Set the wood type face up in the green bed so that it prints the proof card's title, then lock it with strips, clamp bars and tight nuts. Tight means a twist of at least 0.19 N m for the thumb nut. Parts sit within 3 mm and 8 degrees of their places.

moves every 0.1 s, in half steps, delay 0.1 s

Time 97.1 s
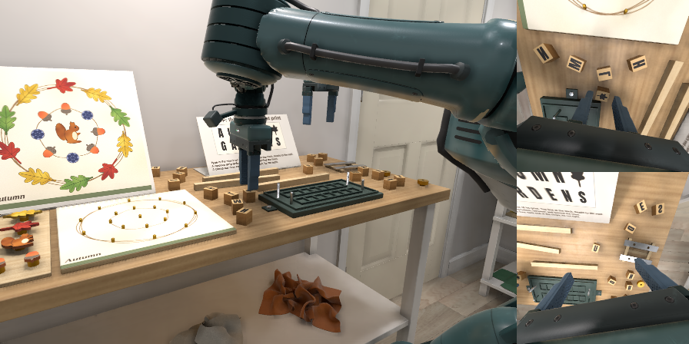C514 R539525478500600500564500577110e612489491 L495552416499600499460500592035e496489342

L500522500500502500465
L500510500
hold
hold
L500496500
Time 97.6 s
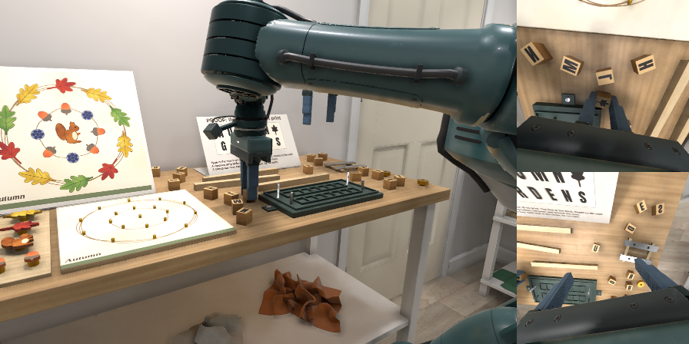C514 R539525478500600500564500577110e612489491 L495557416500600499461501592023e496491342

L500476500
L504450501
L523430502500494500500
L549426505500490500500
L581456508500484500500
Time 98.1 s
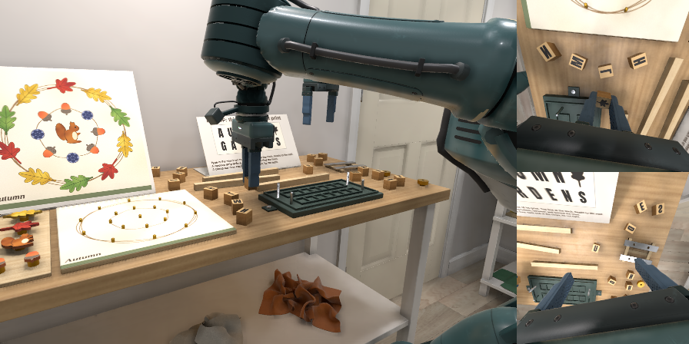C514 R539525478500600500564500577110e612489491 L497549416500600499460500591023e496487342

L601494511500478500500e514476521
L577520509500484500500
L538524504500492500500
R500500500 L513520501
hold
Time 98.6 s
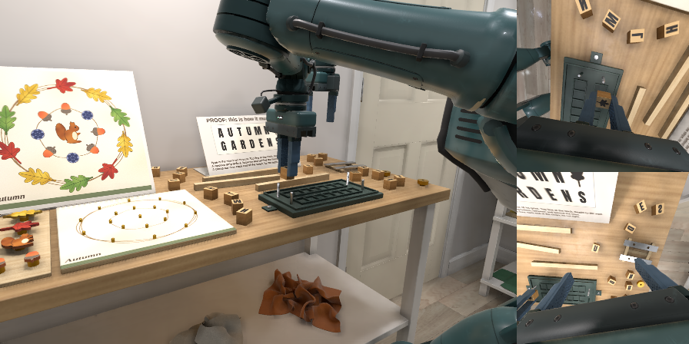C514 R540525478500600499564500577110e612489491 L515545418499600499448500586023e499482345

hold
hold
L499516498497500490500
L501530496498500484500
L503532495499500488500
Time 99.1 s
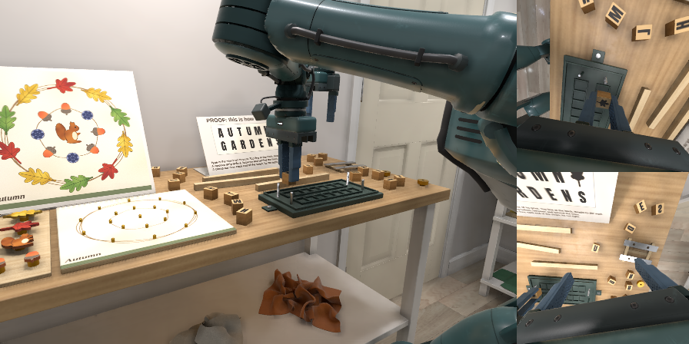C514 R540525478500600500564500577110e612489491 L516549417504600498448504585023e499484345

L502522499
L501514502
L494506502
L492502500
L492502502
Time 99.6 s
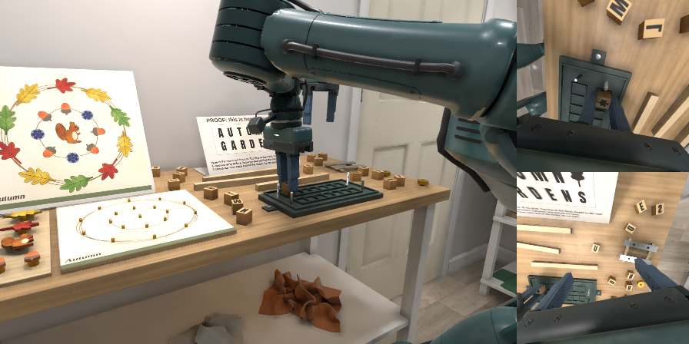C514 R540525478500600500564500577110e612489491 L516554417507600498448506585023e498488345

L496506501503500510500
L502508499504500515500
L502506499504500513500
hold
hold
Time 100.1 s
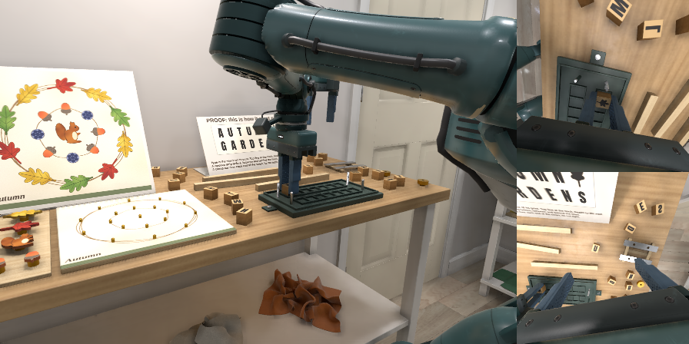C514 R539525479500600500564500577110e612489491 L516555417500600500448500585023e498487345

hold
hold
hold
L502500499
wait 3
L500500500500500500515
L500500500500500500509
hold
hold
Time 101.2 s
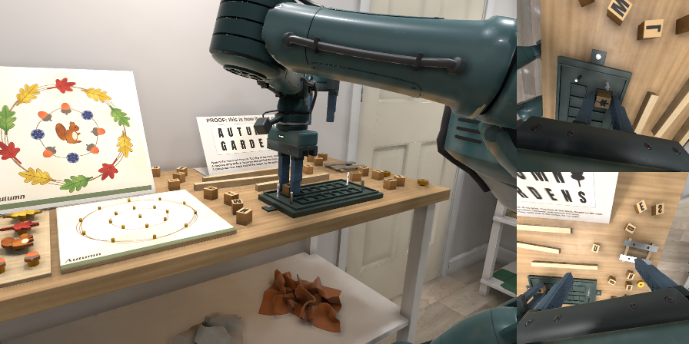C514 R540525478500600500564500577110e612489491 L516555417500600500448500585032e498487345

L500488500
L500464500
L486450479500518500500
L459452445498550501500
L438468416498578501497
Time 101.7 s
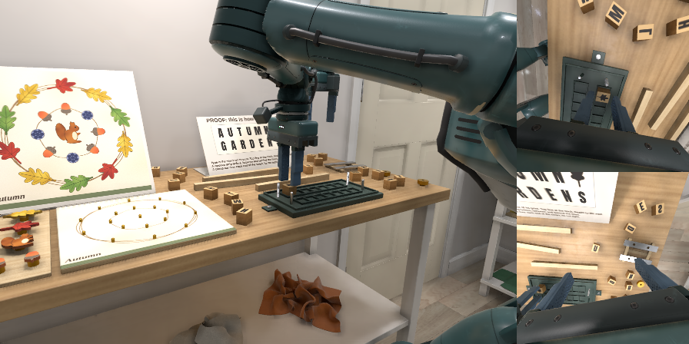C514 R540525479500600499564500577110e612489491 L515548415500600500452500588032e498484343

L428486400500592500500
L428504400498592501500
L434520407498586501500e487518404
L451532431498566501500e493518433
L472536460498538501500
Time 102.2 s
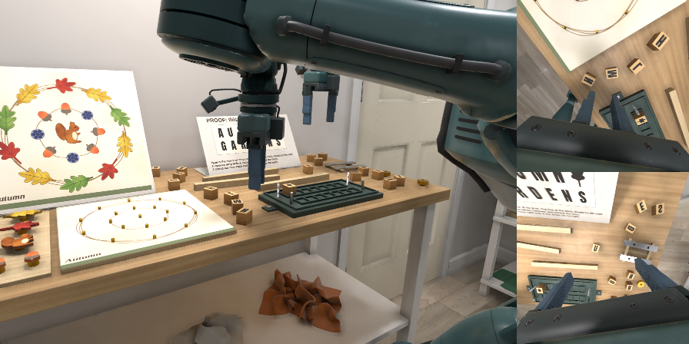C514 R539525478500600499564500577110e612489491 L500545394500600500519500598029e491486317

L490528486498516501500
L497514497
hold
L500500500
hold
L502508499
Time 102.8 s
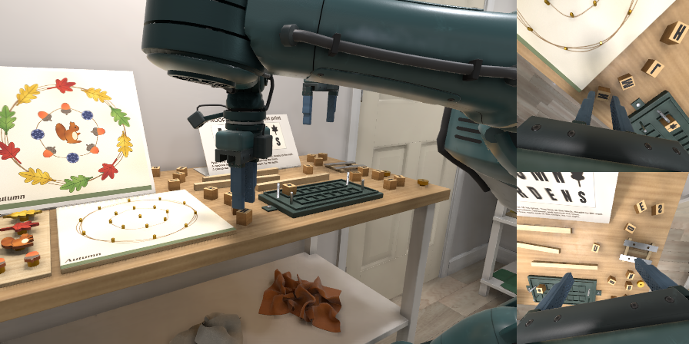C514 R540525478500600500564500577110e612489491 L494551387500600499543501590029e491489312

L502524501501502502500
L502532501
L502526499500502500500
L501516498500500500471
L500506500500500500500
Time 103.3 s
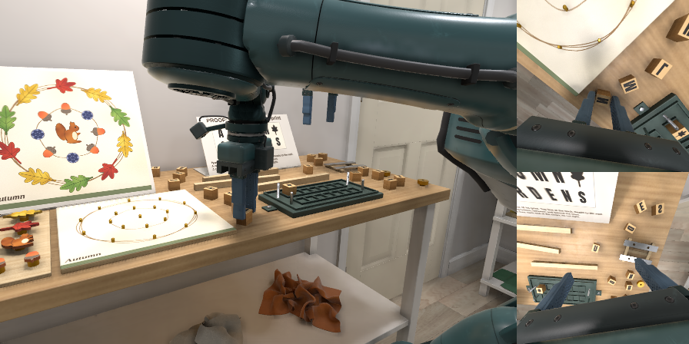C514 R540525479500600500564500577110e612489491 L495557387499600499544501590029e491491313

hold
hold
L500488500
L500466500
L517450514500484500500
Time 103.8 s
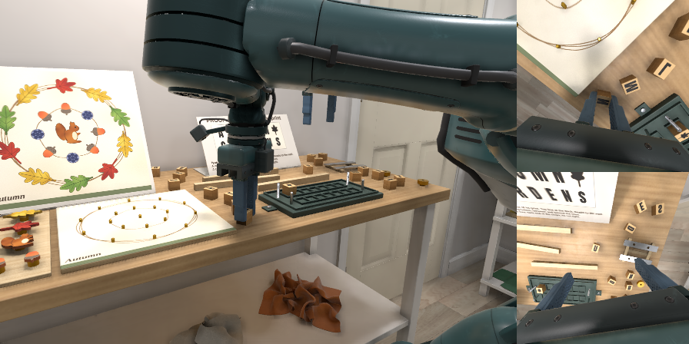C514 R539525478500600500564500577110e612489491 L495557387499600499544501590023e491491313

L548448536502456499500
L579460558502432499500e509468566
L598482574500416500500e515468587
L603496577501410498500e522474598
L600502573501412498500
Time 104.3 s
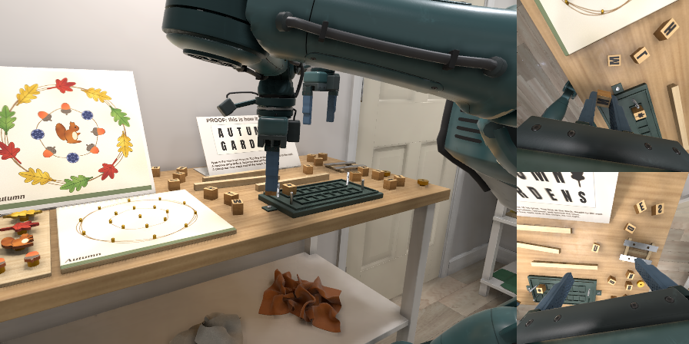C514 R539525478500600500564500577110e612489491 L507546395499600499510501600023e493484325

L582504560502428499500
L555508538502452499500
L527506521502474499500
hold
hold
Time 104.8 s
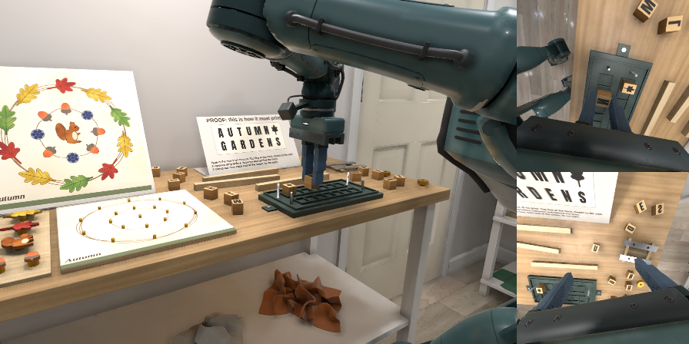C514 R539525478500600500564500577110e612489491 L527548410499600499449500586023e498481342

L500500500500500500500
hold
hold
L499516498499498490500
L501528498498498484500
L502530499498498486500
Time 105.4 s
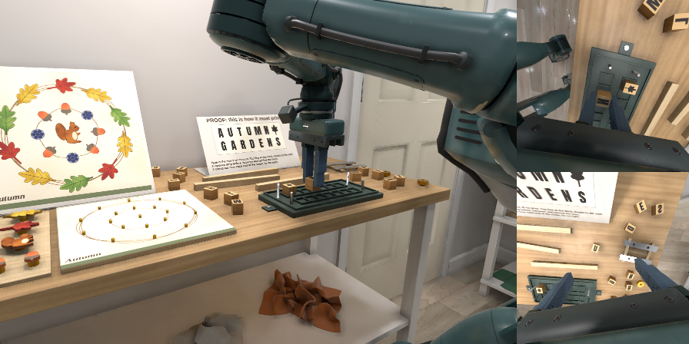C514 R540525478500600500564500577110e612489491 L528550410504600499447503585023e498482342

L502522501
L500514500500500500500
L496506499
L494504500
L492502502
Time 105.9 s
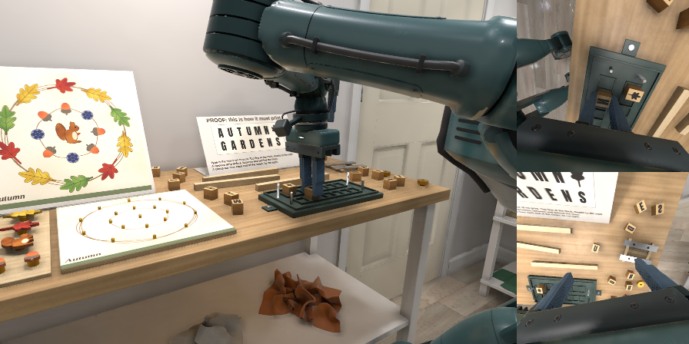C514 R540525479500600500564500577110e612489491 L528554410507600498447505585023e497486342

L498504501500500508500
L502508499502498516500
L504508499504498513500
L502504499
hold
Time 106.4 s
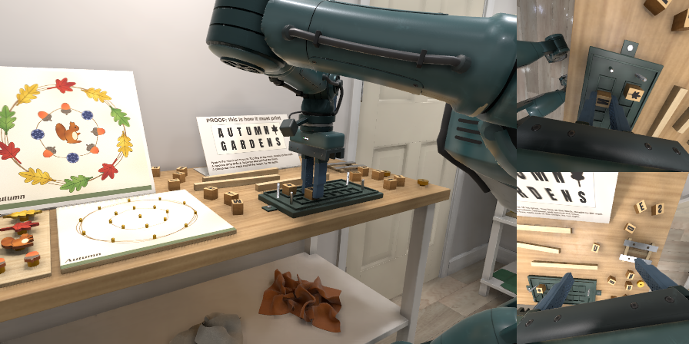C514 R540525478500600500564500577110e612489491 L528554410500600500446500584023e498485343

hold
L500500500500500500500
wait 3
L500500500500500500515
L500500500500500500509
hold
hold
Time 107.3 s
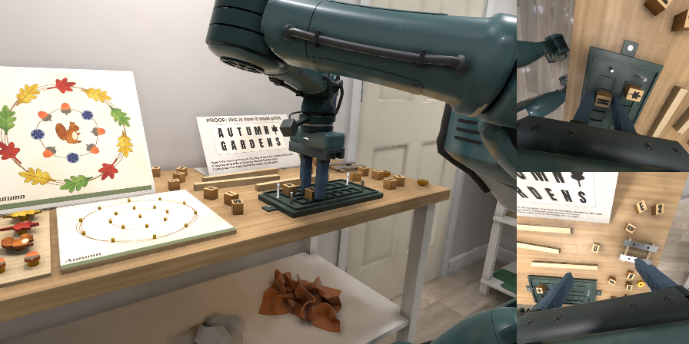C514 R540525478500600500564500577110e612489491 L528554410500600500446500584033e498485343

L500492500500500500504
L502472499
L495458497500486500500
L479456492500452500500
L465464487499422498500
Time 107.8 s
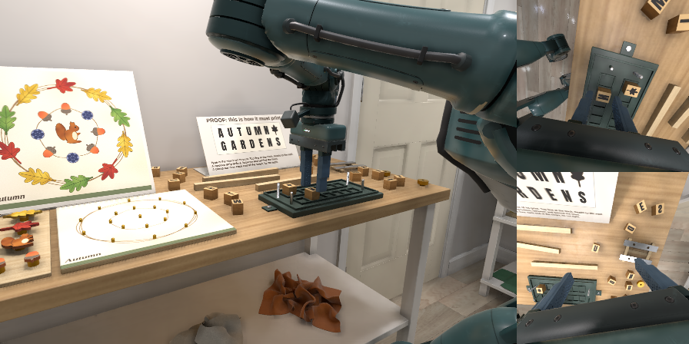C514 R540525478500600500564500577110e612489491 L527550410500600500444500583036e498482342

L458480485499410498500
L456492485500408500500e497482476
L456498485500406500500e500480477
L458498485500406500500
L456500485500406500500
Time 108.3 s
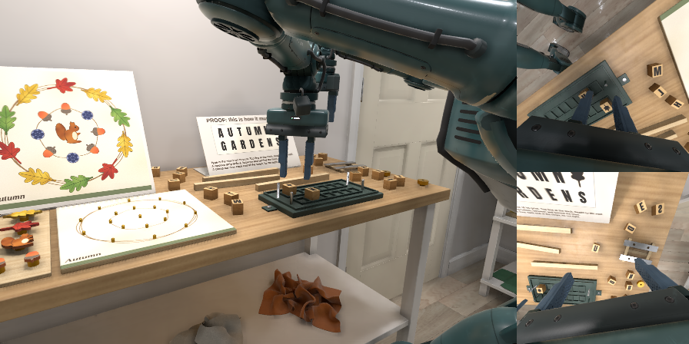C514 R539525478500600500564500577110e612489491 L517544407500600500402500518036e497477335

L456500485500408500500
L458502485498408501500
L459500487500406500500
L457500487500406500500e502486485
L456502485500408500500e502484487
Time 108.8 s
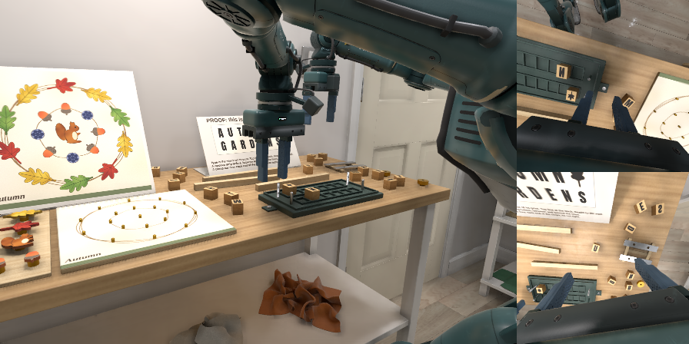C514 R539525478500600500564500577110e612489491 L507544403500600499417499444036e496475330

L458506485500408500500
L458510485500406500500
L458518485500406500500
L463526488500418500500
L475530493500444500500
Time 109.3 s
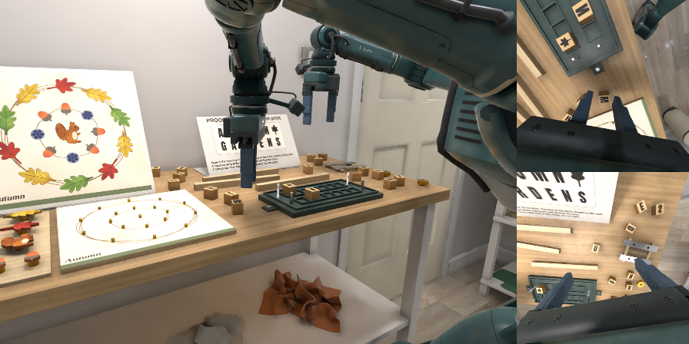C514 R539525478500600500564500577110e612489491 L494547399500600500496500400036e497472327

L486528496500470500500
hold
hold
L500500500
L500500500
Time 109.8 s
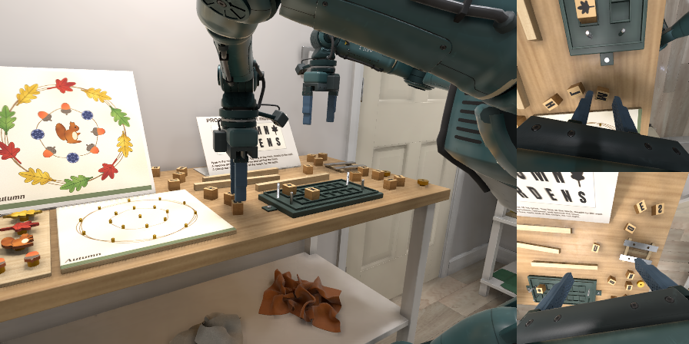C514 R540525478500600500564500577110e612489491 L491552398500600500524500403036e496474327

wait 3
L498500501
hold
hold
L500516500500502500500
L498530501498504501500
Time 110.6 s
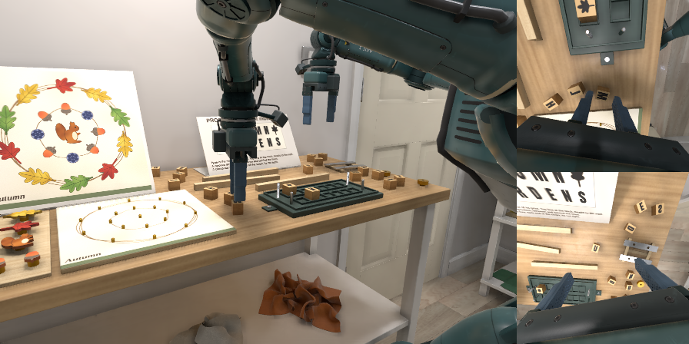C514 R540525478500600500564500577110e612489491 L490552398500600500523500403036e496474327

L500532500498504501500
L501522502500502500464
L500510500
hold
hold
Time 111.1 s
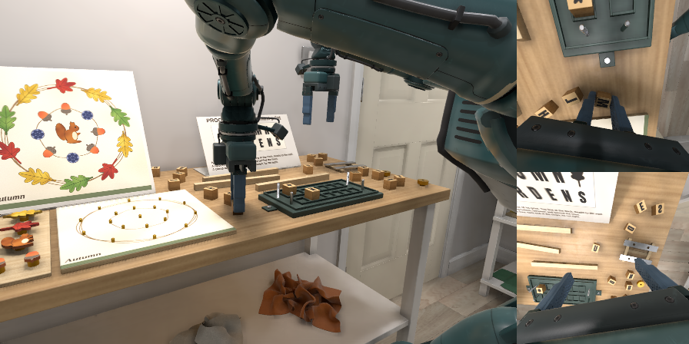C514 R539525478500600500564500577110e612489491 L490557398500600499521499402024e495477328

hold
hold
L500496500
L500478500
L502456501500504500500
L513442509500528500500
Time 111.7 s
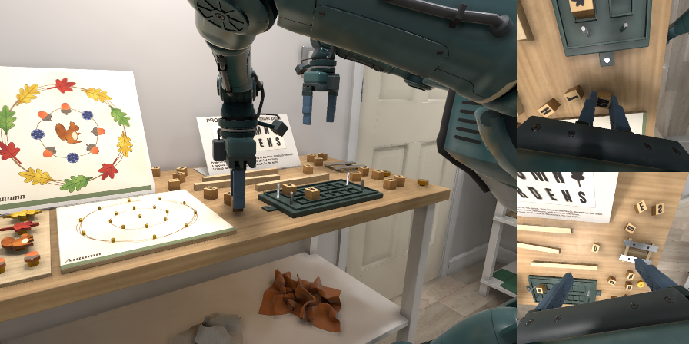C514 R539525478500600500564500577110e612489491 L490555398500600499521499402023e495476328

L526444518500556500500e510476507
L534462524500576500500
L539482528500588500500
L542496530500592500500
L542500530500594500500
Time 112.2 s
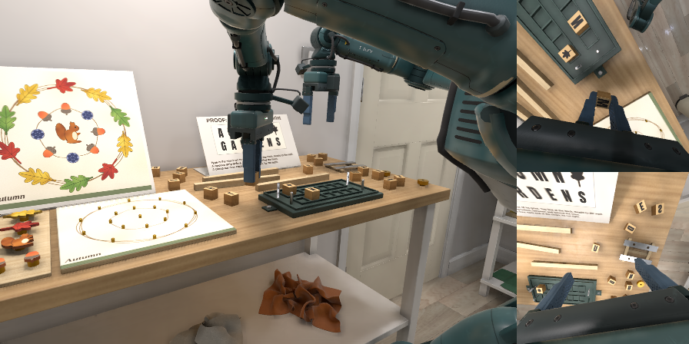C514 R540525478500600500564500577110e612489491 L497545403499600499470499405023e497473330

L544500529500594500500
L544500529500594500500
L542500530500592500500
L542500530500592500500
L542500530500594500500
